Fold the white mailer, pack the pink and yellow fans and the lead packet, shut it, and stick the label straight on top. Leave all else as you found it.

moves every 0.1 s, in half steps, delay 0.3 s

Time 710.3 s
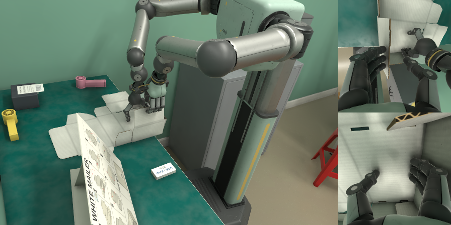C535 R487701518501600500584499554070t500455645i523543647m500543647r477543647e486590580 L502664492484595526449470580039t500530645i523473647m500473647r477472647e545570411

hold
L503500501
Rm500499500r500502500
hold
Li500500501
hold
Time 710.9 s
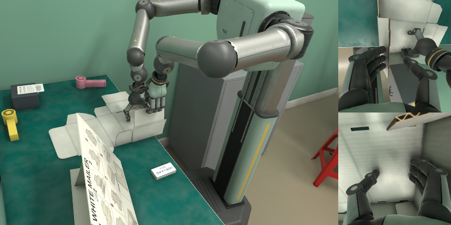C535 R487701518501600500584499554070t500455645i523543647m500543647r477543647e486590580 L502664492484595526449470580040t500530645i523472646m500472647r477472647e545570411

hold
Ri500501500
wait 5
Li500500499
hold
hold
hold
hold
Li500500501
hold
hold
hold
hold
L500500500
hold
L501500502
hold
hold
L509466486501500502500t500502500i500499500m500499500r500499500
R502500504t500502500i500498500m500498500r500499500 L517438477503496501500t500505500i500495500m500495500r500495500
R497464506t500505500i500495500m500495500r500495500 L510454488500470496500t500509500i500492500m500492500r500492500
R489420508t500509500i500491500m500492500r500491500 L502492508497442486500t500511500i500489500m500489500r500488500
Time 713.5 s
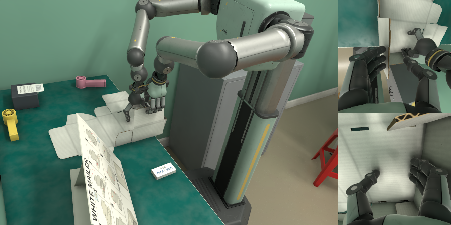C535 R487701518501600500584499554070t500455645i523543646m500543647r477543646e487590580 L503664492484595526449470580040t500530645i523472647m500472647r477472647e545570411

R483396511498498501500t500511500i500489500m500489500r500488500 L497510520496430484500t500512500i500489500m500489500r500488500
R482398521495492503500t500512500i500489500m500489500r500489500 L493512522496426484500r500492500
R480422543485474506500t500505500i500497500m500497500r500498500 L494512519496428484500
R476444562476454510500t500501500m500499500r500499500e527458628 L496512518495428482500e460500557
R474468575471442513500t500502500i500498500m500498500r500498500 L495512521495428482500e464482560
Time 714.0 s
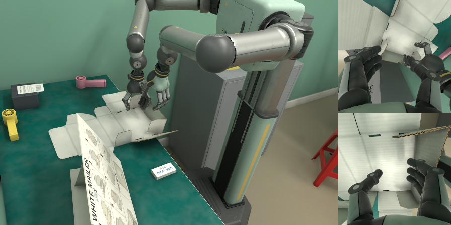C535 R484684520500600499583501555053t500463645i523534647m500534647r477534647e485582585 L503658491483597517418476551063t500541645i523460647m500460647r477460647e543567412

R473484578466438513500t500503500i500498500m500498500r500498500 L493514522494428485500m500499500e467486565
R474492579465438514500t500509498i500495499m500495499r500496499 L492522523494426485500e469490569
R473492578465438514500t500502500i500498500m500498500r500498500 L488530524496430484500e473508564
R471492579465436516500t500504499i500498500m500498500r500498500 L480544531498438488500
R471500581467438515500t500498500 L476564540497450490500e480568569
